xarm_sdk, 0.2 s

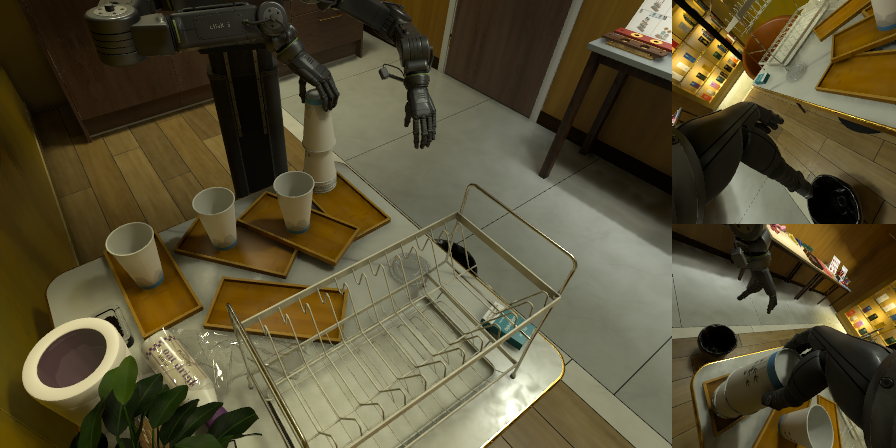R 374 175 999, -1 2 -100, 50 86 1, 55, tips 13 4 104, 18 71 105, 3 72 105, -11 67 102, -23 68 91. L 383 419 882, 0 0 -100, -100 0 0, 81, tips 13 10 103, 18 -89 104, 3 -89 105, -11 -90 102, -24 -88 86. Base. Camera 1270 38 1509, -69 14 -71, 20 98 0
right.set_servo_cartesian([373.9, 174.9, 999.3, 179.5, -1.1, 149.7])
right.set_gripper_position(576)
right.move_thumb(12.8, 4.4, 104.4)
right.move_index(18.0, 71.3, 105.4)
right.move_middle(3.4, 71.9, 105.2)
right.move_ring(-10.7, 66.9, 102.2)
right.move_little(-22.8, 68.4, 91.4)
left.set_servo_cartesian([383.4, 419.5, 882.3, 179.9, -0.1, -90.0])
left.set_gripper_position(850)
left.move_thumb(12.6, 10.3, 103.3)
left.move_index(17.7, -89.0, 104.3)
left.move_middle(3.3, -89.5, 105.3)
left.move_ring(-10.6, -90.1, 102.1)
left.move_little(-23.7, -87.9, 85.7)
base.move(0.0, 0.0, 0.0)

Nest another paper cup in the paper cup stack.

right.set_servo_cartesian([372.7, 175.5, 949.0, 179.5, -1.0, 149.8])
right.set_gripper_position(551)
right.move_thumb(12.7, 6.5, 104.5)
right.move_index(18.0, 71.0, 105.4)
right.move_middle(3.4, 70.8, 105.1)
right.move_ring(-10.7, 66.5, 102.1)
right.move_little(-22.8, 68.3, 91.4)
left.set_servo_cartesian([383.3, 419.8, 882.2, 179.9, -0.1, -90.0])
base.move(0.1, 0.1, 0.0)
